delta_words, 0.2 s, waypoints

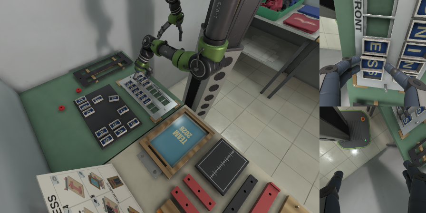R 83 497 902, -21 98 -4, -96 -22 -19, 126, tips 0 -75 146, 12 74 147, -12 74 147. L -85 653 689, -2 99 13, -76 7 -65, 49, tips 0 33 145, 12 -33 146, -12 -33 146. Base. Camera 1534, 3 81 59, 100 -4 0

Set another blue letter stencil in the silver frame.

R right 0t500500500i500500500m500500500 L left 1 down 3 near 3 tipaway 0 close 15t500488497i500511498m500511498 B500500500
